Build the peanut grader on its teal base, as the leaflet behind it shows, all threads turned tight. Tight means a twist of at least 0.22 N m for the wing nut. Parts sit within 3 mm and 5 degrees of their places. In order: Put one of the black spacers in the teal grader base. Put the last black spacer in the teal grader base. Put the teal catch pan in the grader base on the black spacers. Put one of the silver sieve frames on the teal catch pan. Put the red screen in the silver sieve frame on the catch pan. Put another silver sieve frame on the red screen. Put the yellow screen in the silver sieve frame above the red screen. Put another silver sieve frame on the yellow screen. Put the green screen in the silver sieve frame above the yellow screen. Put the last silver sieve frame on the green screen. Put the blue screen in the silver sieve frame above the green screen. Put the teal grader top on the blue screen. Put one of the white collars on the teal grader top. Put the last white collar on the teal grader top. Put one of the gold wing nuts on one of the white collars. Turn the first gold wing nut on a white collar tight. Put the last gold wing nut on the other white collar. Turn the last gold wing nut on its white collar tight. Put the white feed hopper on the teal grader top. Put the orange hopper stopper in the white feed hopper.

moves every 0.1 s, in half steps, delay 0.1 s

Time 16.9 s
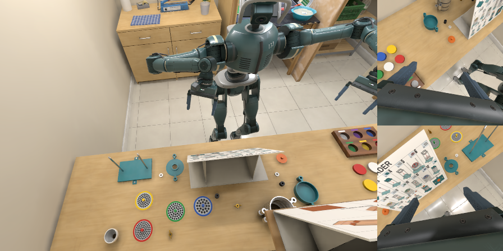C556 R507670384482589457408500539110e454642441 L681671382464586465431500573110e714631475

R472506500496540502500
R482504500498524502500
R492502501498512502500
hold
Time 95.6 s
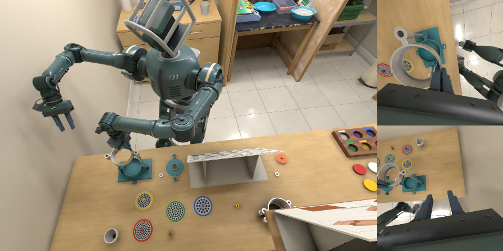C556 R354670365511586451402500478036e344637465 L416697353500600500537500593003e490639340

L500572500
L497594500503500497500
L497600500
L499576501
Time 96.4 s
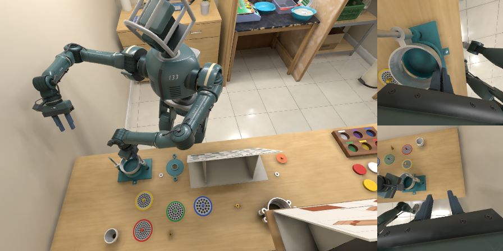C556 R353670365511586451402500478036e344637465 L416727353500600500537500593003e488655340

L499516501
hold
hold
hold
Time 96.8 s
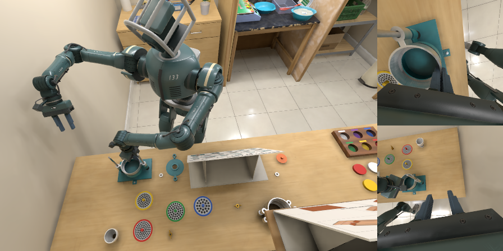C556 R354670365511586451402500478036e344637465 L416731353500600500537500593003e488657341

L499500499500500500517
hold
L500500500
hold
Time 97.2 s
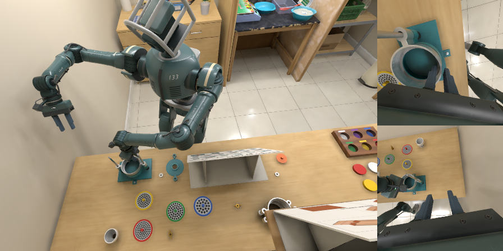C556 R353670365511586451402500478036e344637465 L416731353500600500537500593020e488657341

hold
hold
R502500493500500500497 L500490500
R504500480500502500500 L500472500
R508500461500508500500 L500444500
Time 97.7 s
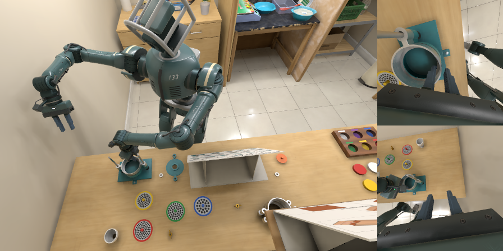C556 R354670364511586451402500478033e344636465 L416729353500600500537500593020e488657341

R512500436500512500500 L500412500
R512500427500514500500 L506392497
R511500434499514501500e510472440 L514386495501498501500
R508500449499510501500 L529386496503494506500
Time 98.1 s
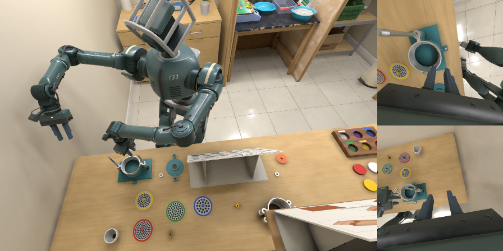C556 R356670351507587450401501487033e345632453 L417709353499600500537500593020e490647339

R507498466500506500500 L546388494504490507500e565440482
R505498482 L560400489505488509500
L572406487505486512500
L580414485505484514500
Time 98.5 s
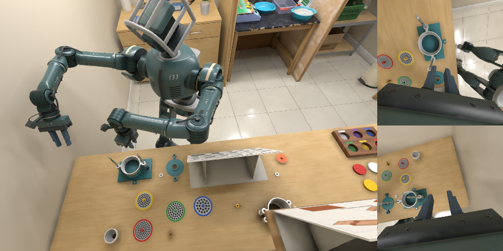C556 R357670344505587450400500491033e347628445 L428685351492600502530500595020e503635336

L587422484505482514500
L594430482505482514500
L597436480503482516500
L600440480503480516500
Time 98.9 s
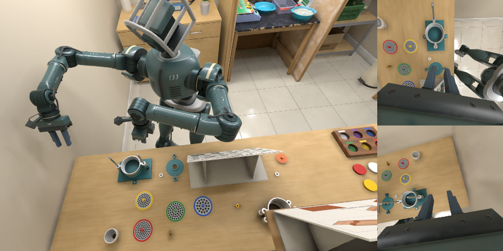C556 R357670344505587450400500491033e347628445 L448668347479598503517500599020e528630334

L603446480503480516500
L606450477502482517500e624510542
L608452476501482516500e619512552
L609454478501482516500
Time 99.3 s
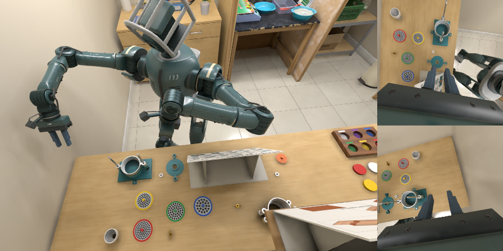C556 R357670344505587450400500491033e347628445 L471656343466594500502501600020e556631340

L609458478501482516500
L610462476501484513500
L609464475501486513500
L605468476499488511500
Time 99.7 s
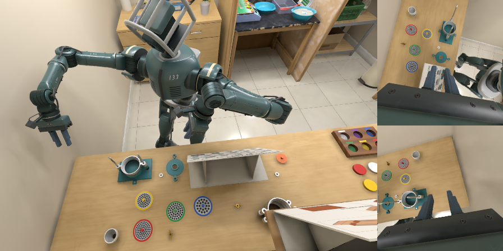C556 R357669344505587450400500491033e347628445 L495646338456590495489500599020e578637354

L589474482498490507500
L567482485500492506500
L544490490
L523496493
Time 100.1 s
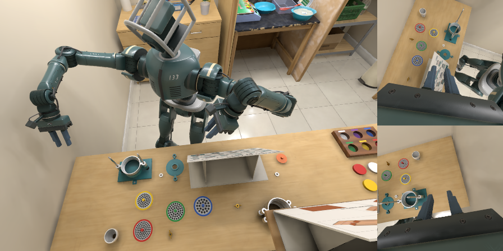C556 R357669344505587450400500491033e347628445 L513641334451586491482500598020e589643366

L507498496
hold
hold
B500499503
B501498514
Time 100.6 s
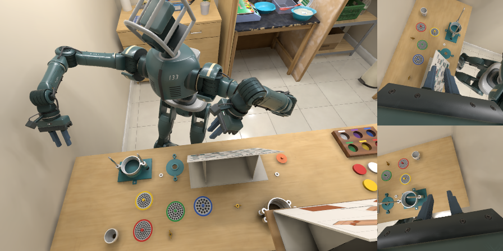C556 R357670344505587450400500491033e347628445 L515641334451587491482500598020e589643367

B502495528
B502493542
B503491554
B503490563
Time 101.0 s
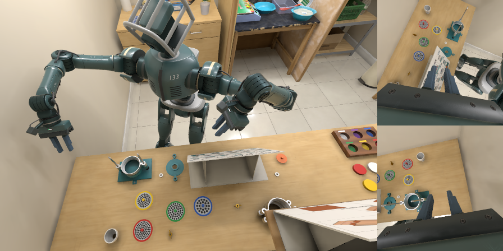C556 R363670335509587451401500483033e345628435 L521641337452587488475500597020e593643376

B504488568
B504488572
B504488570
B504489566
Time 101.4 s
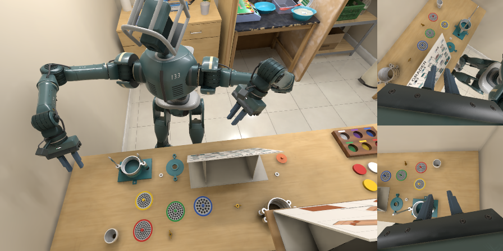C556 R383670315519587454407500464033e344628408 L537641349455587478455500589020e599643401

B503490558
B502492548
B502494536
B501497523
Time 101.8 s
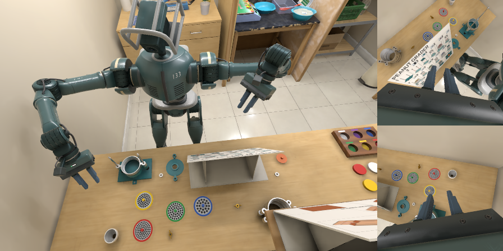C556 R403670300527587458415500447033e348628385 L549641362460587470440500580020e600643425

hold
hold
hold
hold
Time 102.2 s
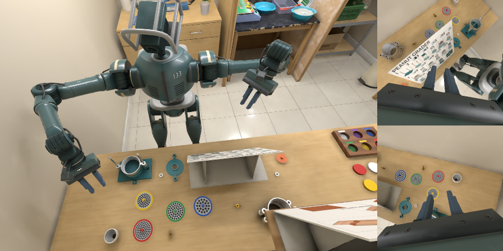C556 R408669297528587459417500444033e350628380 L551641365461587468437500577020e600643430

hold
hold
R506514492
R515532484500502500500
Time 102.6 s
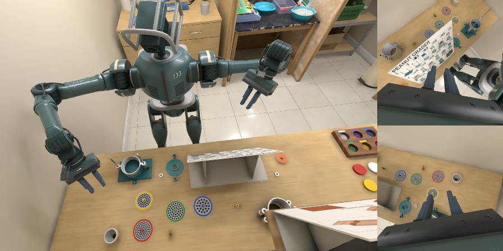C556 R408670297528587459417500444033e350628380 L551641365461587469437500577020e600643430

R524560472500504500500
R532582462500506500500
R537596457500508500500
R541598454498510500500
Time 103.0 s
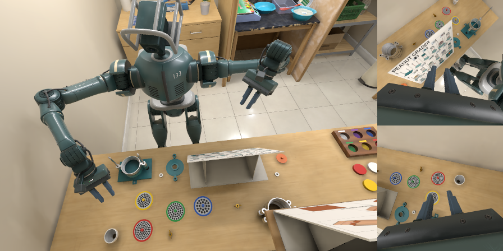C556 R414684290527587458415500447033e354631374 L551641365461587469437500577020e600643430

R541600454498512500500e552524449
R541604454498512500500
R541602454498512500500
R541602454500512500500
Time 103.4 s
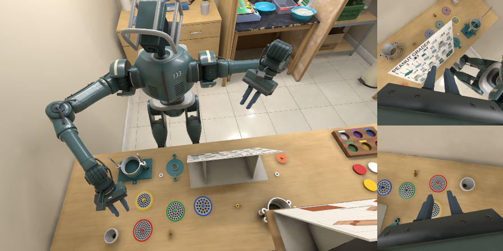C556 R423707280523587456411500455033e366638362 L551641365461587469437500577020e600643430

R541600454498512500500
R541596456498510500500
R534582461498508498500
R526568470498506498500
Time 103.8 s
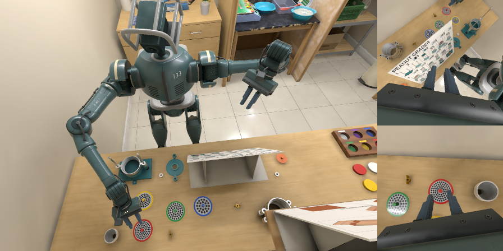C556 R432729270519587454408500462033e382650353 L551641365461587469437500577020e600643430

R516546480500504500500
R511528487
R505512493
hold
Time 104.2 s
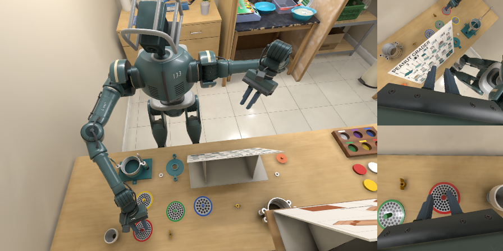C556 R435738266518587454407500464033e391660351 L551641365461587469437500577020e600643430

hold
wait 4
R494504499
R489512498500502500500
R492520500
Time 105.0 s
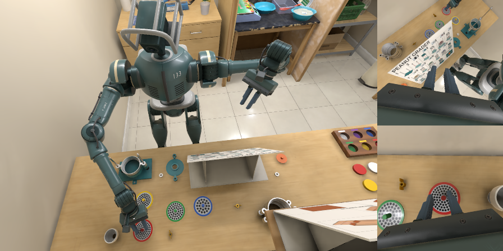C556 R435738266518587453407500464033e392660351 L551641365461587469437500577020e600643430

R498526500
R500524500
R500516500
hold
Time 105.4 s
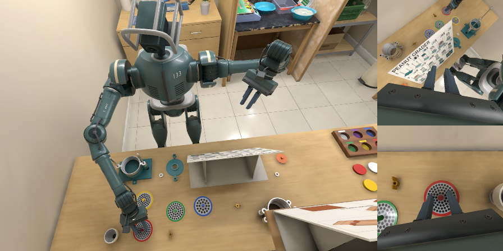C556 R433743266517587453406500465033e393664351 L551641365461587469437500577020e600643430

hold
R500500500498500500467
hold
hold
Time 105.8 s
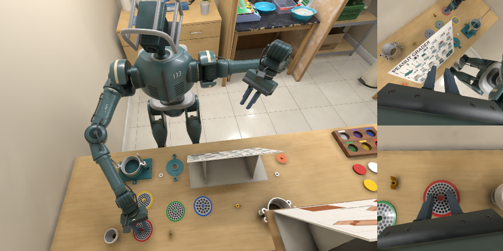C556 R434744266517586453406500465030e393664351 L551641365461587469437500577020e600643430

hold
hold
hold
hold
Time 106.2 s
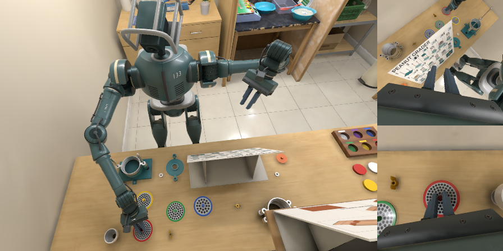C556 R434744266517586453406500465012e393664351 L551641365461587469437500577020e600643430

hold
R500482500
R500460500
R500426498e481446498
R500398500
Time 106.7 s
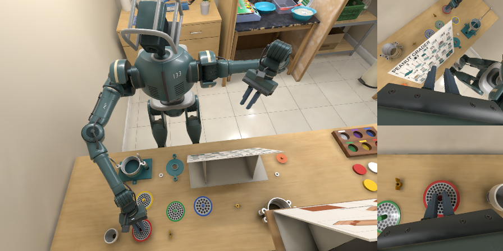C556 R434738266517586453406500465012e391661351 L551641365461587469437500577020e600643430

R500382500
R498384500502500500500
R500396498
R500414500
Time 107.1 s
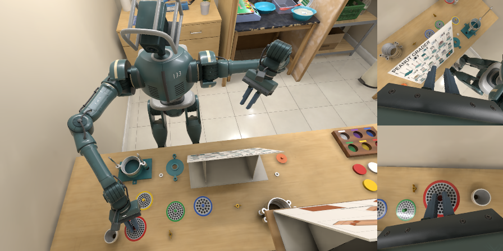C556 R433713266517586453406500465012e386646352 L551641365461587469437500577020e600643430

R500442500
R500462498
R500486500
hold
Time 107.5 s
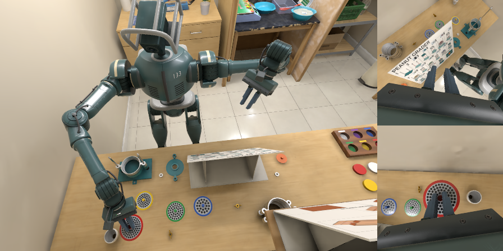C556 R433701266518587453406500465012e384640353 L551641365461587469437500577020e600643430

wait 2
B500501497
B499504489
B497507478
B495511466
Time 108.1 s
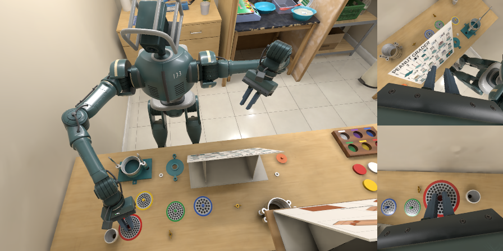C556 R432701266517587453406500466012e384640354 L551641364461587469438500578020e601643428

B494515455
B494518446
B493521438
B492523433
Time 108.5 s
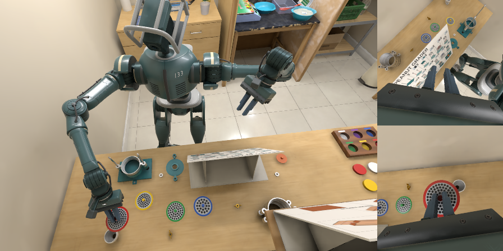C556 R415701275510587451402500479012e379640369 L545641356457587475449500586020e604643413

B491525427
B491525424
B492525424
B492526424
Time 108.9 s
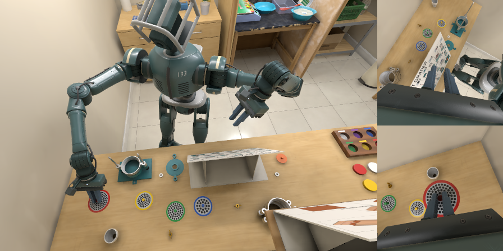C556 R390701294500587450400500500012e375640393 L535641345453587485469500595020e604643388

B492524428
B492523432
B493521438
B494518445
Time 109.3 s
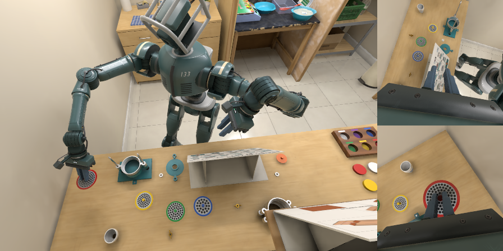C556 R369701319489587451403500523012e377640419 L522641335450587496491500600020e599643362

B495514456
B496511465
B497508477
B498504489
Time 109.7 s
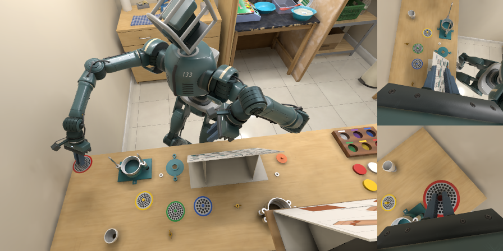C556 R359701337482587453407500537012e381640434 L513641331450587503505500600020e593643346

hold
hold
hold
hold
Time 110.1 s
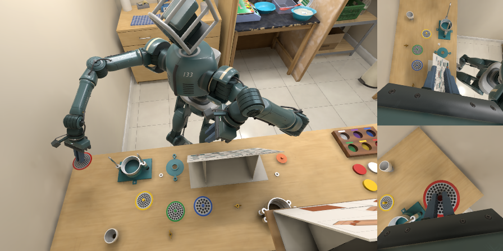C556 R358701339481587454408500538012e382640436 L511641331450587504507500600020e592643344

R503498499
R512488503500498500500
R529476507500496500500
R557458512500490500500
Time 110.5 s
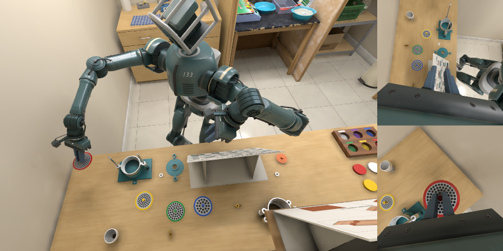C556 R359700339481587454407500538012e382639437 L511641331450587504507500600020e592643344

R580444513500484500500
R596436514500478500500
R605436516501474498500
R610442516501472498500
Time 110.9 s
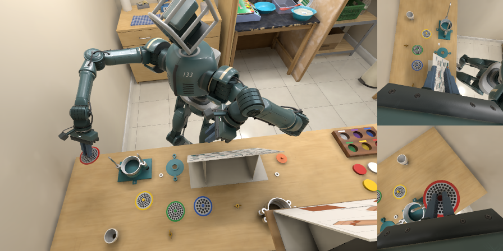C556 R375689342486586451404499527012e381631442 L511641331450587504507500600020e592643344

R611454517501472498500
R611472517501474498500e509472504
R601498515501476498500
R577534511500480500500
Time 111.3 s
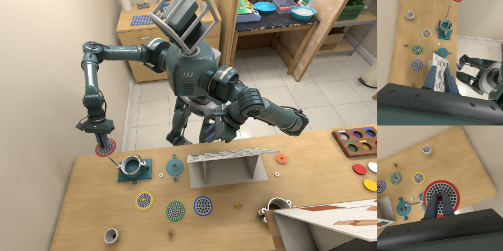C556 R400679346496587450400500507012e382624445 L511641331450587504507500600020e592643344

R550566507500482500500
R525580505500486500500
R508578503500488500500
R502558501
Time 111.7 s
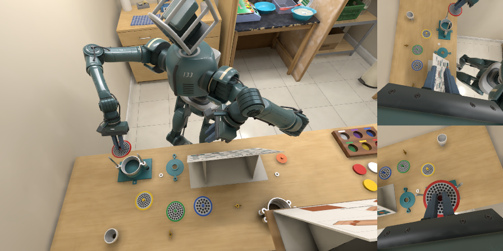C556 R412691348503587450400499493012e382628442 L511641331450587504507500600020e592643344

R497538501
R500516500
R500504500
hold
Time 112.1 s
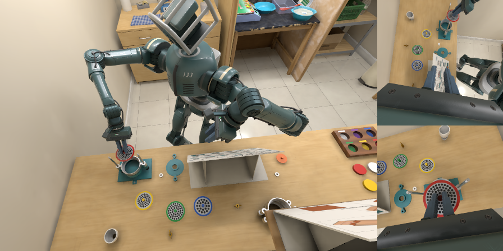C556 R412700348504587450400499490012e381632441 L511641331450587504507500600020e592643344

hold
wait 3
R502524487e507504483
R505548472
R507560468
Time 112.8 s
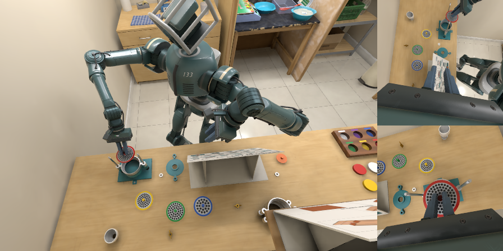C556 R412704346504587450400500491012e382633440 L511641331450587503507500600020e592643344

R503560473
R502560487
R501558496
R500542500
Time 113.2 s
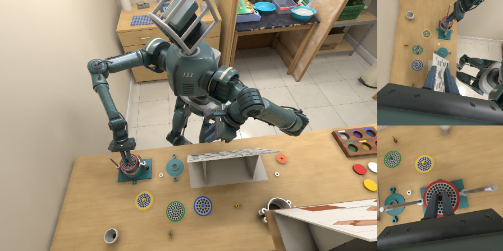C556 R413717342504587450400500491012e384640433 L511641331450587504507500600020e592643344

R500522500
R500514500
R500512500
R500508500
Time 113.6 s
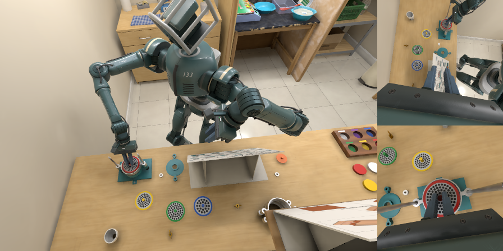C556 R413722341504587450400500491012e384644431 L511641331450587504507500600020e592643344

hold
hold
hold
R501512503
R499526502
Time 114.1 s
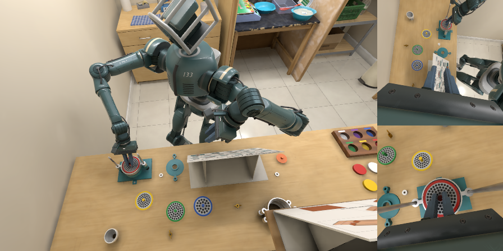C556 R413723341504587450400500491012e384645431 L511641331450587504507500600020e592643344

R500526500
R500518500
hold
R500502500
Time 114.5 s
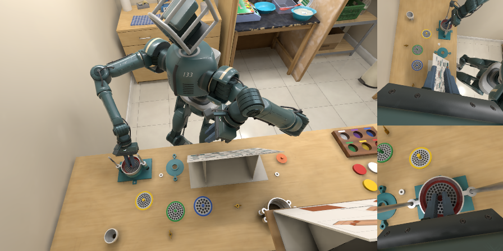C556 R413728342504587450400500491012e384648430 L511641331450587504507500600020e592643344

R500500500500498500500
hold
hold
R500500500500500500514
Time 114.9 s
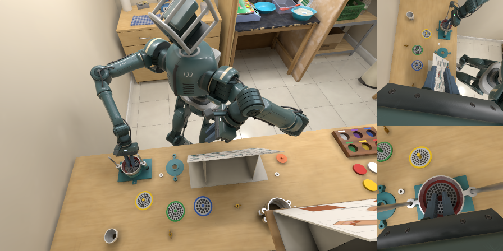C556 R413728342505587450401500490012e384648431 L511641331450587504507500600020e592643344

hold
hold
hold
hold
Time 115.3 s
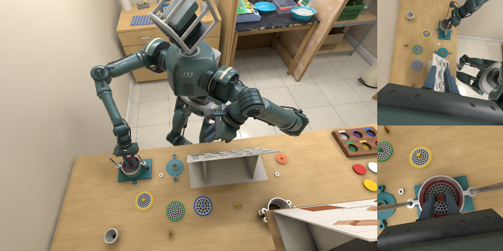C556 R413728342505587450401500490026e384648431 L511641331450587504507500600020e592643344

hold
R500496500 L501502498500500500506
R500484507e498484503 L512512493
R498468518500502500500e492472516 L524528485499502497500e518512517
R490440532500504500500e483458537 L545550473500506493500
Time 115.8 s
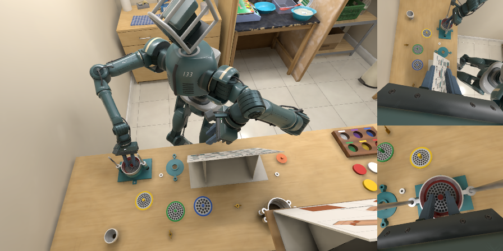C556 R413726343505587450400500490026e384647431 L513642329451587504507500600026e593644345

R484418545500504500500e478448555 L563570460501508488500
R480402551500506500500e477444566 L573580455499510487500
R480398554501508498500e482444570 L576584455498512484500
R478394555501508498500 L579586454497512483500
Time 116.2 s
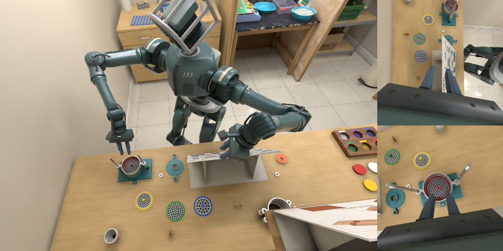C556 R409707353502586450400500494026e380636442 L527658321459591506514500599026e600649353

R478394555500508500500 L582586454496514481500
R478396555500508500500 L582586454495514479500
R477400552503506499500 L582584454495514479500
R481412545503504499500e503468560 L582584457493514481500
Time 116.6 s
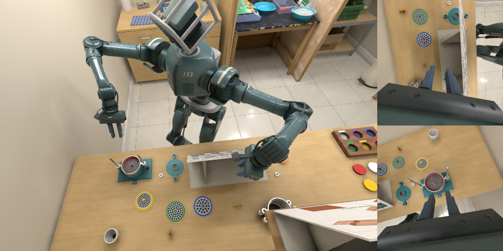C556 R405685365500586449400500500026e377626459 L545678310473596507524500597026e605651359

R484428538500504500500 L582584457493514481500
R489450527 L584584458493514481500
R494472516 L584582458493514481500e504502508
R497488505e499502504 L586582462494512484500e504506505
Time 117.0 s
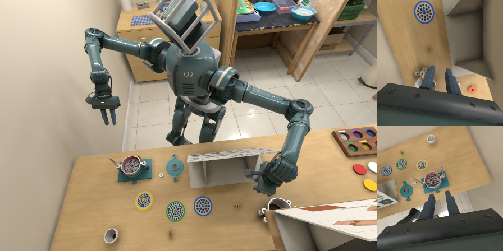C556 R402671372499586449400500502026e378621470 L564696301488599505534500594026e607650363

Re501494498 L587580464493510486500
L591578469493510488500
L589572478494508491500
R500500500 L583560491496504495500
